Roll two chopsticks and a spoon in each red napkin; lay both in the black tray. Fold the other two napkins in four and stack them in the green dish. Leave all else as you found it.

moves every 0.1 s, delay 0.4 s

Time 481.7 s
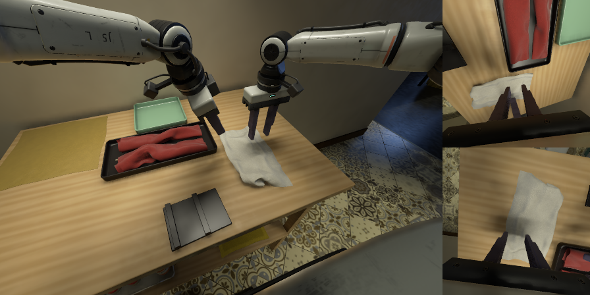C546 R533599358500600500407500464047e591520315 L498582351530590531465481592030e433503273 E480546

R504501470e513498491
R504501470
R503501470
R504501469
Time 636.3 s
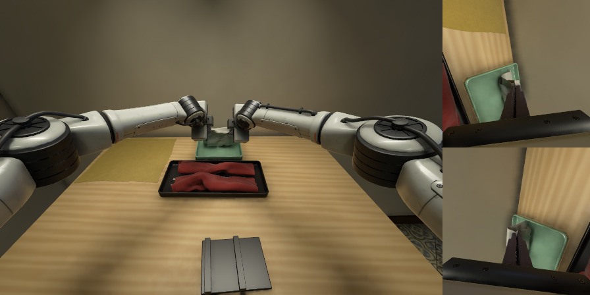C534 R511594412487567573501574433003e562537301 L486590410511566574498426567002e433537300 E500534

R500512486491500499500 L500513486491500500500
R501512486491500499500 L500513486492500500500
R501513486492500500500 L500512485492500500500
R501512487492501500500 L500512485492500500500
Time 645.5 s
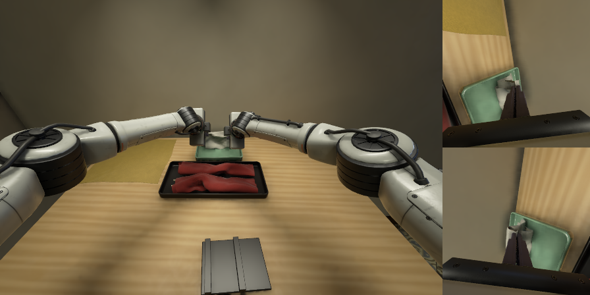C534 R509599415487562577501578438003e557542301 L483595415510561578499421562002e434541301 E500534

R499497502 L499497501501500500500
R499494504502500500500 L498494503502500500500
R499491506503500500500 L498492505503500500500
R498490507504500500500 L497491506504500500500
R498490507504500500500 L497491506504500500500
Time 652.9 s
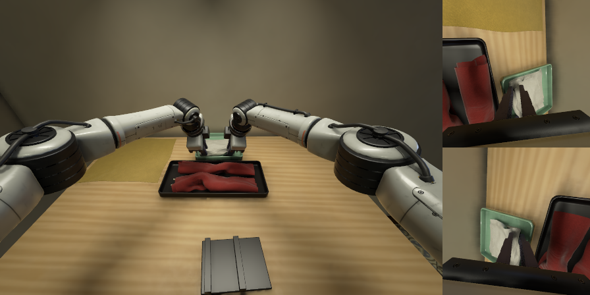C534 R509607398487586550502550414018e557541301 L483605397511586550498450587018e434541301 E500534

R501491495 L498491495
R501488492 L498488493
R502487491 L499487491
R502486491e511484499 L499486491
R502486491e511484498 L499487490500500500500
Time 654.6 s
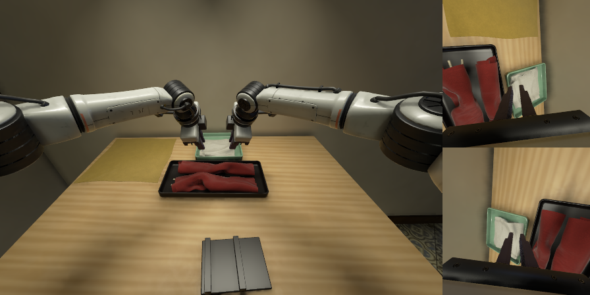C534 R511593389488586550502551414018e569528300 L481591387511586550498450586018e423530298 E500534

R500493485494499501500 L478495492495512503500
R500493484494499501500 L478495492495513503503
R500492483494500501500 L477496493495513503500
R500493484494500501503 L478496493495512503508
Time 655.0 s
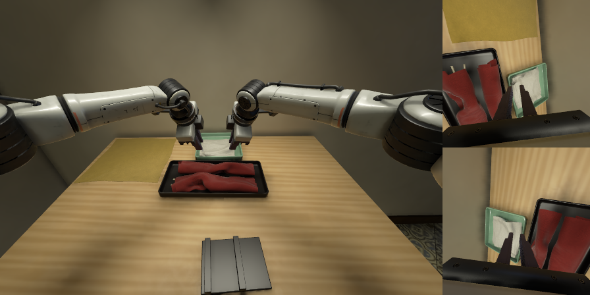C534 R511591386487587547501548412019e571527299 L477591386513587547506452587026e418530297 E500534

R499495483494499501500 L478499493496512504500
R498496483494499502500 L478500493497512504508
R497497483495500502500 L478502494498513505500
R497499484496500501503e504495498 L478503495498513505509
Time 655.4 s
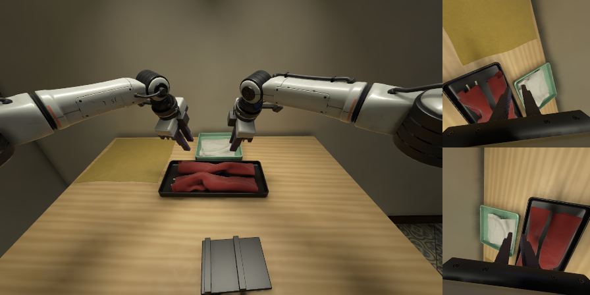C534 R511588380485590540502541409022e573525299 L468589383517591539523458588029e414530295 E500534

R496500483496499501500e504495498 L478504495498512505500
R495501483496499501500 L478503495498512505508
R495501483496500502500 L478503495498512505500
R496501483496500502503 L478503495499512505508
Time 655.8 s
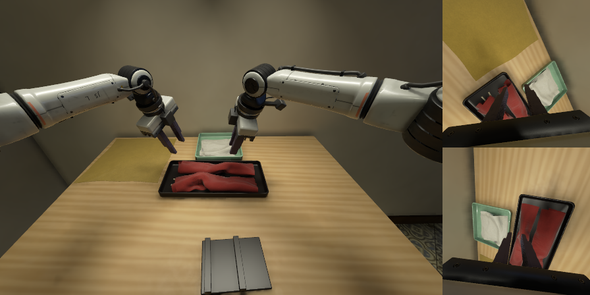C534 R510586372483593532501533405028e576524298 L458589380518594530544465583053e409530294 E500534

R495501483496500501500 L479504495499513506500
R495501483496500501500 L479503495498513506509
R495501483496499502500 L478503495498512505500
R496501483496499502500 L478504495498512505508
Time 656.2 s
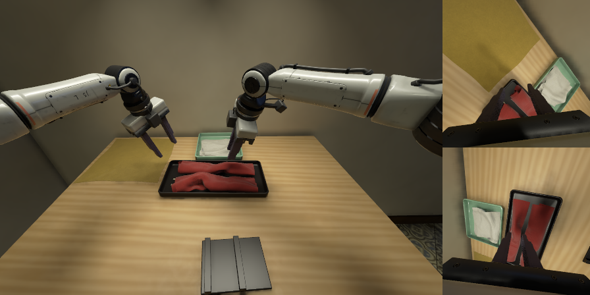C534 R508587365481594527501528404028e577523297 L449590378516595525559470575062e407531293 E500534

R495501482496500501500 L478504495498512505500
R495501483496500501504e502497499 L478503495498513505508
R495501483496500501500e502497499 L478503495498513506500
R495501483496500502505e503498499 L478504495498512506507
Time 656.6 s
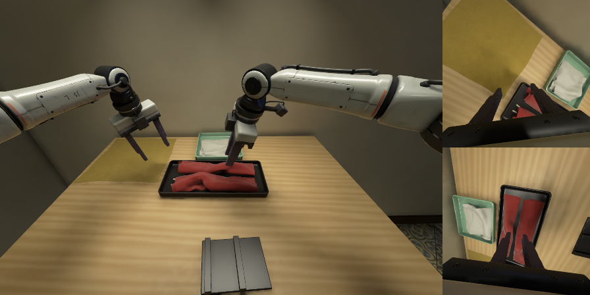C534 R506587357478595521501522402031e580523296 L439591375512597520576478562087e404531291 E500534

R495501483496500502500 L478506496499512505500
R496501483496499501500 L478508496499512504506
R495501483496499501500 L478510496499513504500
R495501483496500502503 L478512497499513504505
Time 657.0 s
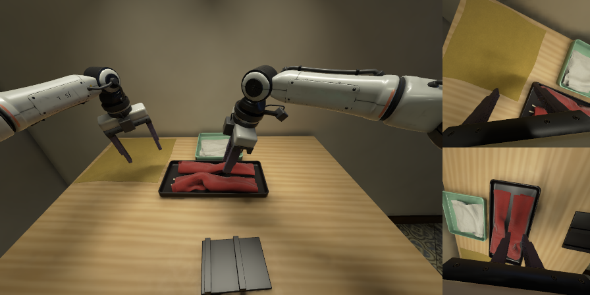C534 R504588350477596516501517401031e581523296 L430593373508598515586485548095e404532291 E500534

R495501482496500502500 L477514498499513504500
R495501482496500501500 L477514499499513504505
R495501483496499501500 L479515499500513503500
R496501483496499501500 L481517498500512503500
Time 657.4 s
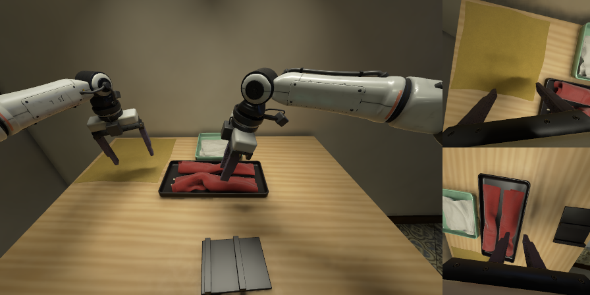C534 R502588343475596511501512401036e583523296 L421596371504599512595492531108e401533290 E500534

R496501483496500501500 L484520498499509503500
R496501485496500502503 L489521499500505502500
R497501489 L495518500
R498500493498500501500e501497499 L498512501500500500503
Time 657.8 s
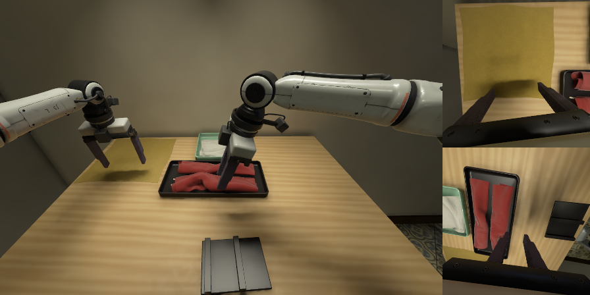C534 R500588334472596505502505400039e585524295 L410603370501599511600498509118e399537289 E500534

L501506500
hold
hold
L499499500500500500503
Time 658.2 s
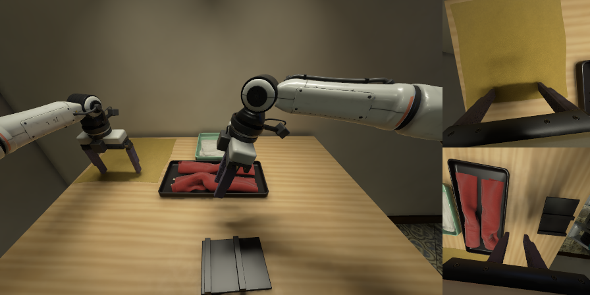C534 R498589328470596500502501400042e586524295 L406611370499599510600500502118e398540289 E500534

hold
L500500500
hold
hold
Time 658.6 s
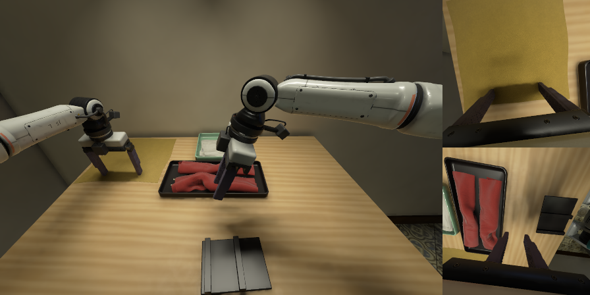C534 R498589328470595500501500400042e585523295 L406613370500600510600500502121e398540289 E500534

L500501500
L500502501
L500503501
L500503500
L500503500500500500497
L500504500
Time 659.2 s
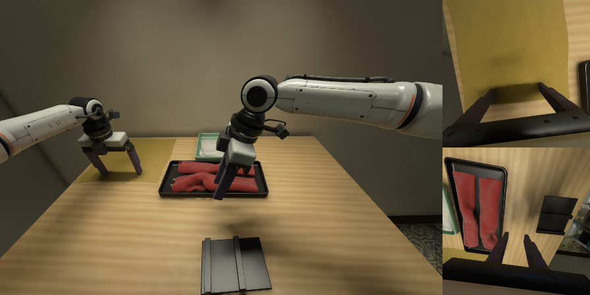C534 R498589328470595500502500400042e585523295 L406613370500600510600500502121e398541289 E500534

hold
hold
L500504498
L500504496
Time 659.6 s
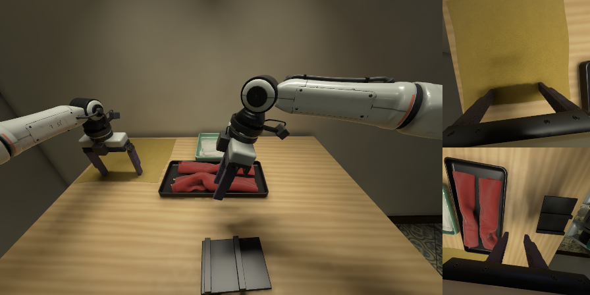C534 R498589328470595500502500400042e585524295 L406613370500600510600500502120e399541289 E500534

L500504493
L500504491499500500503
L499504489498500500500
L500504488
L500504486
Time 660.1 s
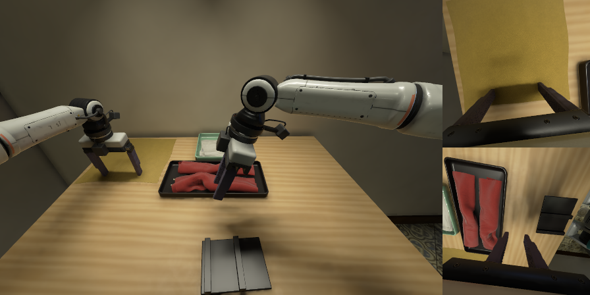C534 R498589328470595500502500400042e585524295 L406613370500599510600500502118e397541288 E500534

L500505484
L500505482498500500497
L500505479
L500505476498500500500
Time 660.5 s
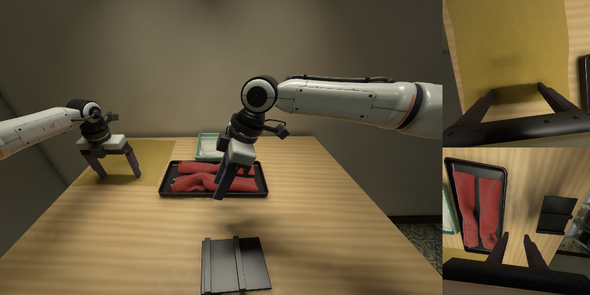C534 R498589328470595500502500400042e585524295 L406613365500600509600500502121e393540285 E500534

L500505474498500500509
L500505471
L500506469498500500500
L500506467
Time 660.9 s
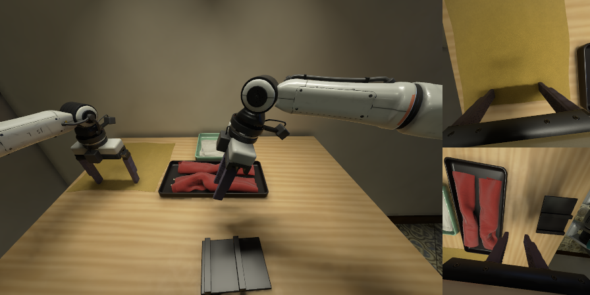C534 R498589328470595500502500400042e585524295 L407613358500600509600500502119e386540279 E500534

L500506465497500500500
L500506463
L501506462
L501506461
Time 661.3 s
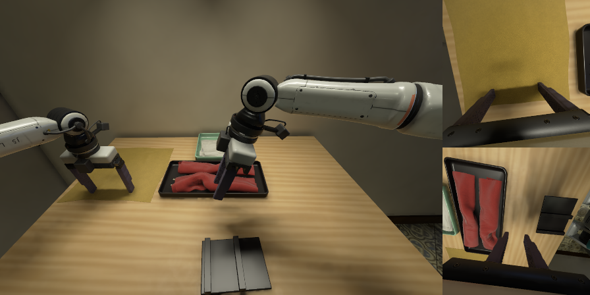C534 R498589328470595500502500400042e585524295 L407613347500600508600500502120e378539271 E500534

L501506462497500500500
L500506462
L501505463
L501505463
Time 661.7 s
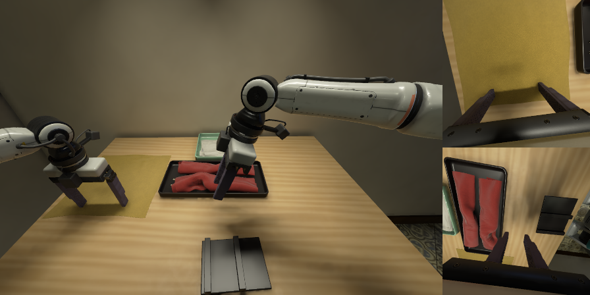C534 R498589328470595499502500400042e585524295 L408613334500600507600500502120e373539263 E500534

L501505465497500500500
L500505467
L500505470
L500505472498500500500
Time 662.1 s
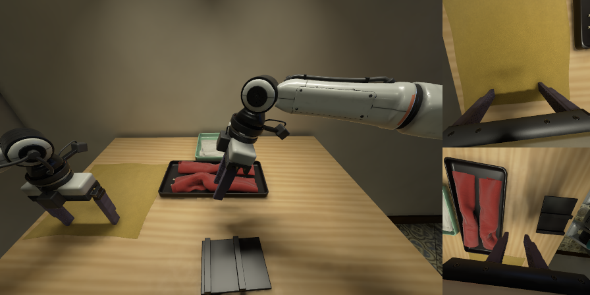C534 R498589328470595499502500400042e585524295 L408613319500600506600500502120e368540252 E500534

L501505474
L501504476
L500504479497500500500
L500504482
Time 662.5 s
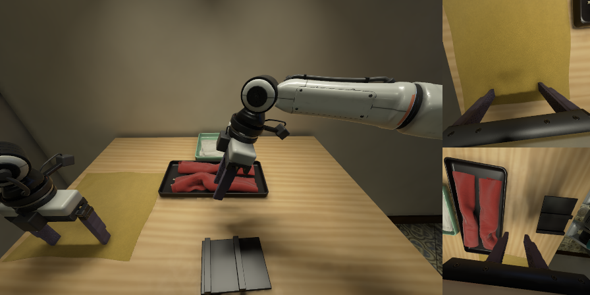C534 R498589328470595499502500400042e585524295 L409613306500600505600500502120e365541243 E500534

L500504484
L500503486
L500503488498500500500
L500503490
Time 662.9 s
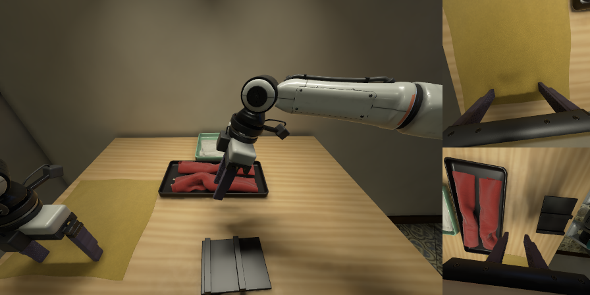C534 R498589328470595500502500400042e585524295 L409613296500600503600500502120e363541235 E500534

L500503490498500500500
L500503492
hold
hold
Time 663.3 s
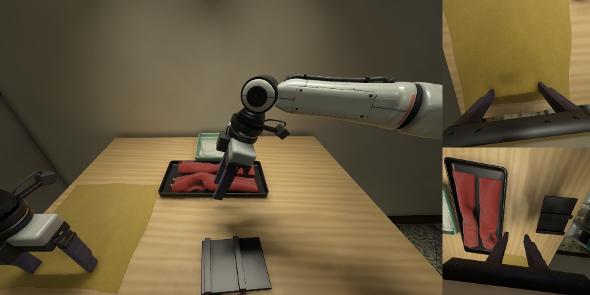C534 R498589328470595500502500400042e585523295 L410613291500600502600500502120e363542231 E500534

hold
R497501499 L499497498
R493502498 L498492499499499500493
R488503497 L495488504499495500495
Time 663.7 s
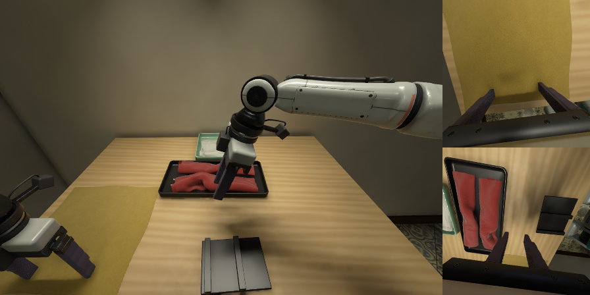C534 R498589328470595500502500400042e585523295 L410613290500600501600500502120e363542230 E500534

R484503497 L492489507499491500488
R481504496 L490492509500488500500
R481504496 L488495509500486500480
R481504496 L488496509500485500500
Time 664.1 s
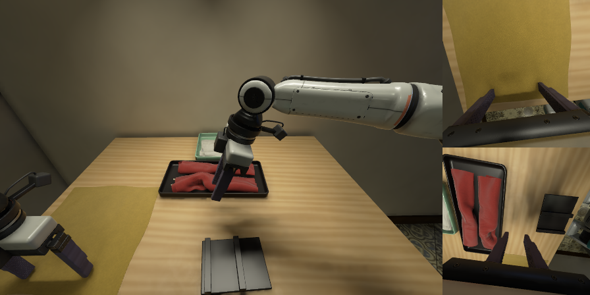C534 R496589327470595500502500400042e584524295 L409611289500600500600500503120e363542230 E500534

R481504496500499500500 L488497510500485500493
R480504496 L488497510500484501500
R480504496e483497502 L487497510500484501492
R481504495e482497502 L487497510500485500500
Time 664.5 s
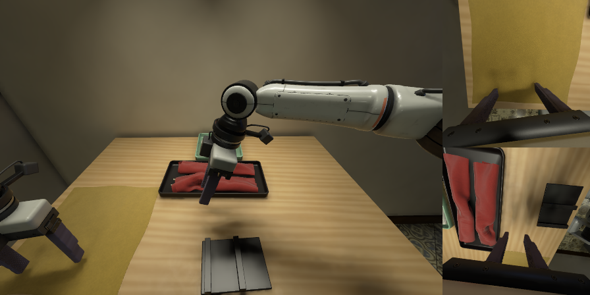C534 R488591326470596499501500400042e578524297 L404608293500600499598500522100e363541231 E500534

R481503496 L488497510500485500493
R481504496 L488498510500485500500
R481504496 L488498510500485500493
R481504496 L488498510500485500500
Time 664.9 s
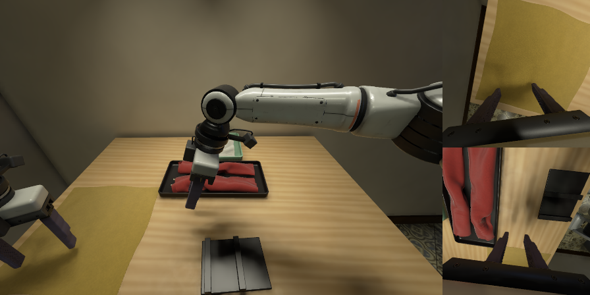C534 R478593324471596499502500400042e569524299 L398606298500600499588500547085e363541232 E500534

R480504496 L489498510501485501495
R480504496 L489499510501484501500
R481504495 L490500509500484500495
R481504495 L491501509500485500500
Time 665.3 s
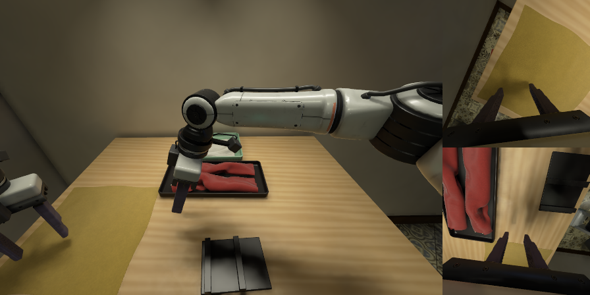C534 R470594322471596499502500400042e561525300 L393605302501600499575500566071e363541234 E500534

R481504496 L491501508500485500496
R481505497e480500498 L491502508500485500500
R481506497 L491502508500485500495
R482508497 L492503508500485501500
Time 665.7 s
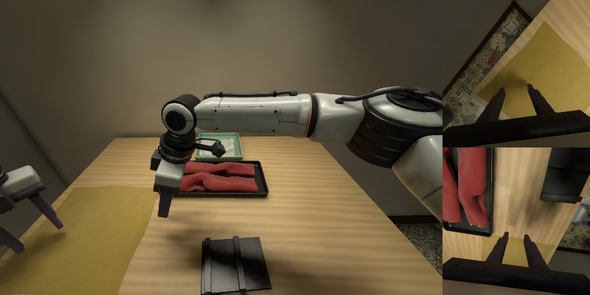C534 R462596320471596499502500400042e554527299 L389605306501600499557500582061e364541236 E500534

R483510497500500500500 L492502508500485501496
R483510497 L491502509500485500500
R483510498 L491502508501484500495
R484511498 L491502508501484500500
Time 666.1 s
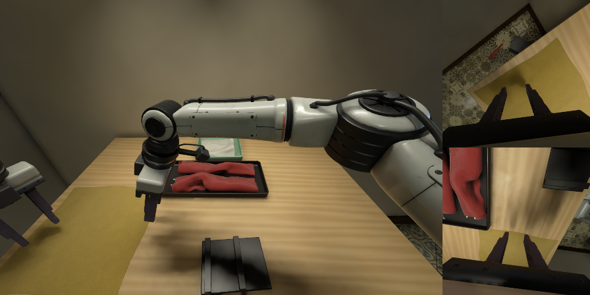C534 R453599318471596499502500400042e545528299 L385606310501600499537500593052e364541238 E500534

R486512498 L491503508500485500496
R488514499 L493505508500487500500
R491514499 L494507506500489501500
R495511499 L496509503500493501500
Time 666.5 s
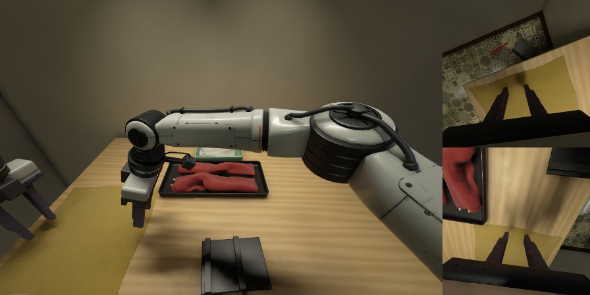C534 R447603317471596499503500400042e540531297 L382607313501600500517500599043e364541240 E500534

R498507500 L499510501
R500504500 L500507500
hold
L500500500
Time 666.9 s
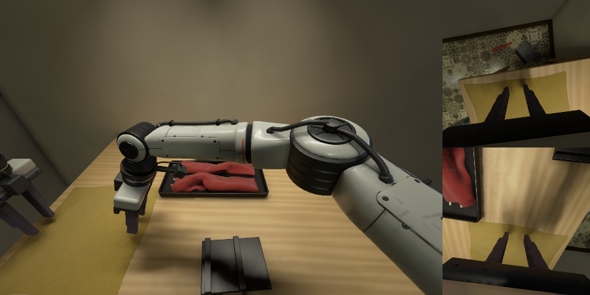C534 R442609317471596499502500400042e534535296 L378609316500600500498500600039e365541242 E500534

hold
R500500500
R500503498 L499502500
R500506496500501500500 L499504500500501500500
R500505497 L499505500
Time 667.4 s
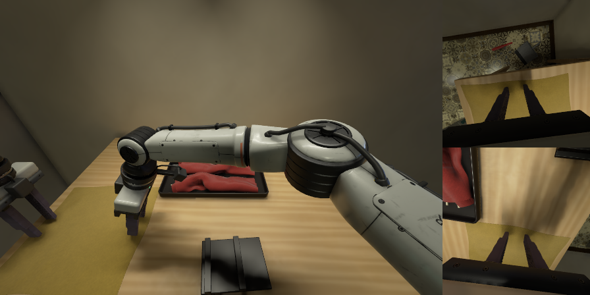C534 R442610317471596499502500400042e534536296 L378611316500600500498500600039e365542242 E500534

R500503499 L500503500
hold
hold
hold
R499501500 L500501500
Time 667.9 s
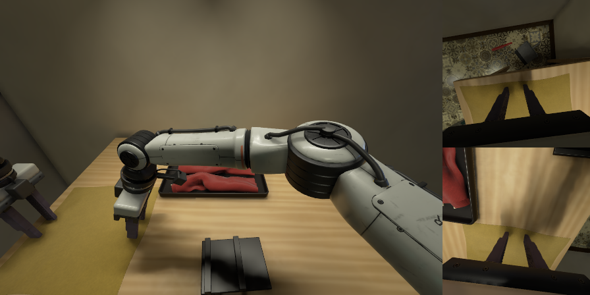C534 R442612316471596499502500400042e534537296 L378613316500600500498500600039e365542242 E500534

R499502500 L500502500
R499503500 L500504500
R499503501 L500505500
R499504501500500500497
R499505500
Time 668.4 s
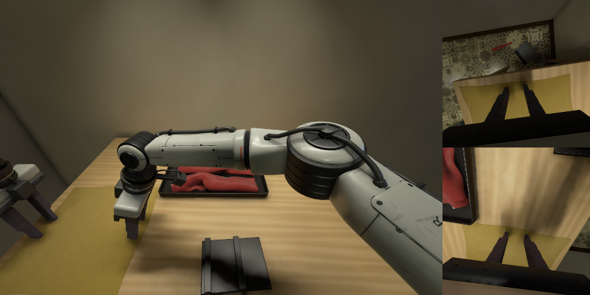C534 R442613315471596499502500400042e533537296 L378613316500600500498500600039e365542242 E500534

hold
hold
hold
hold
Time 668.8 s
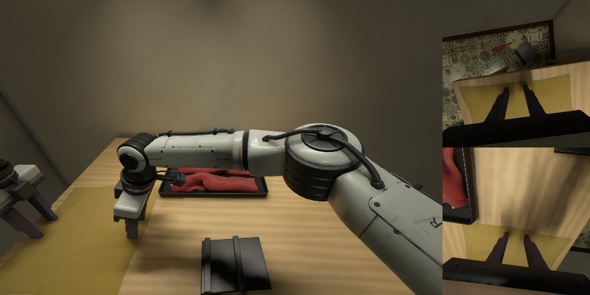C534 R441613316470595500502500400040e533538296 L378614316500600500498500600039e365542243 E500534

R500505501500500499490 L500505500500500500490
R500505501500500499490 L500504500500500500490
R500505500500500500503 L500504500500500499490
hold
R500504500500500500495 L499504501500500500495
hold
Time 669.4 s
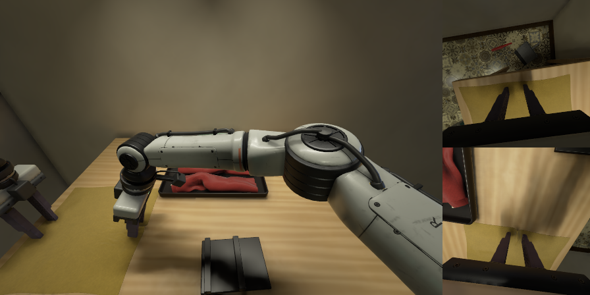C534 R441613316471596500502500400030e532538296 L378613316499600500498500600038e365542243 E500534

R500505501
L500504500
hold
hold
